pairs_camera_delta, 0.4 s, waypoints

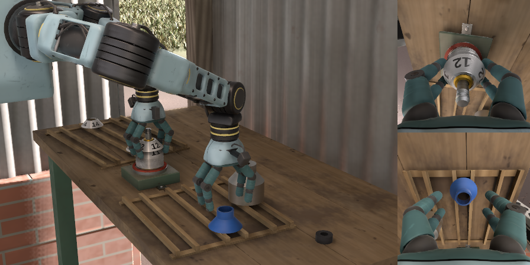R 56 138 1298, 2 96 29, -89 15 -43, 75, tips 19 -46 131, 19 46 131, -19 46 131, -19 -46 131. L -129 44 1608, 2 96 29, 82 -18 54, 60, tips 19 39 131, 19 -37 131, -19 -37 131, -19 37 131. Base. Camera 599, -2 -96 -29

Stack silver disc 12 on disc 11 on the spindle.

R: position x=+0 y=+0 z=+0 rotation rx=-0.1 ry=+0.0 rz=+0.0 grip=+1 thumb thumb_x=+0 thumb_y=+0 thumb_z=+0 index index_x=+0 index_y=+0 index_z=+0 middle middle_x=+0 middle_y=+0 middle_z=+0 ring ring_x=+0 ring_y=+0 ring_z=+0 | L: position x=-20 y=-25 z=+24 grip=+16 thumb thumb_x=+0 thumb_y=+7 thumb_z=+0 index index_x=+0 index_y=-9 index_z=+0 middle middle_x=+0 middle_y=-9 middle_z=+0 ring ring_x=+0 ring_y=+9 ring_z=+0 | base forward=+0 left=+0 turn_left=+0.0
